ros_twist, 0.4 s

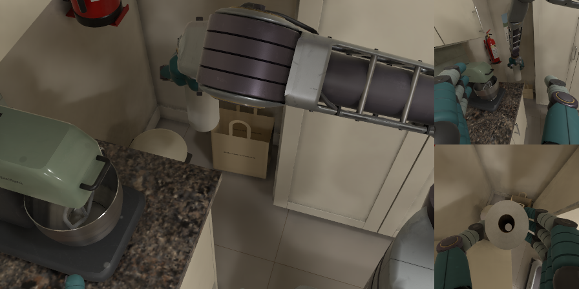R 708 -494 983, 23 -54 -81, -94 -33 -5, 93, tips 0 -61 232, 37 53 235, 0 61 234, -37 56 235. L 494 222 1293, 38 -92 -7, -91 -36 -22, 202, tips 0 120 232, 37 -117 234, 0 -117 234, -37 -117 234. Camera 331 395 1968, 21 -55 -81, -95 -31 -3

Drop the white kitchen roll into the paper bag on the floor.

right_twist: {linear: {x: 0.027, y: -0.105, z: -0.116}, angular: {x: -0.01, y: 0.00, z: -0.22}}
right_gripper: {position: 0.079}
right_thumb: {thumb_x: 0.000, thumb_y: 0.000, thumb_z: 0.000}
right_index: {index_x: 0.000, index_y: 0.000, index_z: 0.000}
right_middle: {middle_x: 0.000, middle_y: 0.000, middle_z: 0.000}
right_ring: {ring_x: 0.000, ring_y: 0.000, ring_z: 0.000}
left_twist: {linear: {x: 0.000, y: 0.000, z: 0.000}, angular: {x: 0.00, y: 0.00, z: 0.00}}
left_gripper: {position: 0.202}
left_thumb: {thumb_x: 0.000, thumb_y: 0.000, thumb_z: 0.000}
left_index: {index_x: 0.000, index_y: 0.000, index_z: 0.000}
left_middle: {middle_x: 0.000, middle_y: 0.000, middle_z: 0.000}
left_ring: {ring_x: 0.000, ring_y: 0.000, ring_z: 0.000}
